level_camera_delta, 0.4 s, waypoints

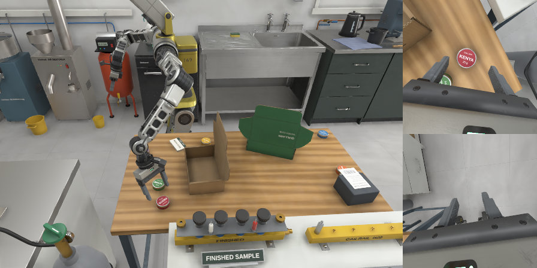R -566 731 1452, -35 93 -6, -18 0 98, 50. L -172 795 667, 28 93 -23, -64 0 -77, 85. Base. Camera 883, 0 61 80, 100 -1 0

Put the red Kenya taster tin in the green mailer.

L510556499 B500500500
